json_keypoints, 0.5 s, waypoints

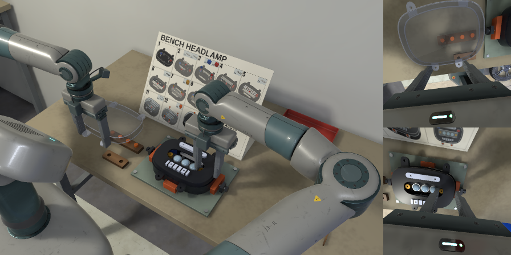R 505 -56 75, 0 0 -100, 11 -99 0, 52. L 381 295 73, 0 -2 -100, 10 -99 2, 98. Camera -15 -396 840, 57 44 -70, 63 -78 2
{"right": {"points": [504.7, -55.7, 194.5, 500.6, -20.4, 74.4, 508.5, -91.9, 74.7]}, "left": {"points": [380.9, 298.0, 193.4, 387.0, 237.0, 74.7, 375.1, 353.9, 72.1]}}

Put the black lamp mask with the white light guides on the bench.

{"right": {"points": [504.8, -55.9, 187.8, 500.8, -20.5, 67.7, 508.8, -92.0, 67.8]}, "left": {"points": [365.9, 421.7, 162.9, 371.8, 367.0, 43.5, 360.9, 473.9, 42.4]}}
